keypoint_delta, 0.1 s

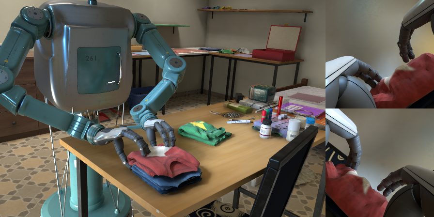R -57 391 816, 65 65 -38, 51 -75 -42, 74, tips 15 2 124, 22 92 125, 4 92 125. L 18 391 880, 30 65 -70, -35 76 55, 74, tips 15 -2 124, 22 -91 126, 4 -91 125. Base. Camera 440, 1 28 96, 100 -4 0

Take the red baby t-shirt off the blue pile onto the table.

R500499500504494497496506503t500504500i499498500m500499500 L500499500503494496497506504t501495500i499502500m500501500 B500500500
